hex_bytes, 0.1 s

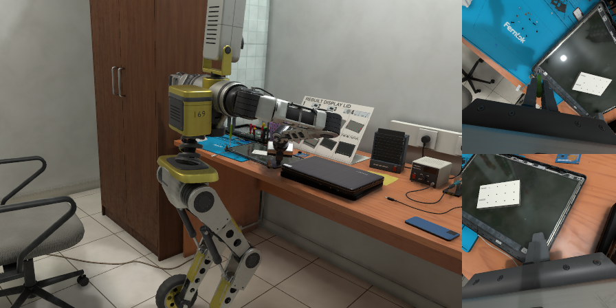R 244 548 1725, 7 78 62, 99 2 -13, 0. L 19 451 1920, -2 100 2, 96 3 -26, 10. Base. Camera 1320, 1 29 96, 100 -4 0

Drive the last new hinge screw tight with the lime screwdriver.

800800800800800800FFF7FE7FD8057FB804527FF8800800800
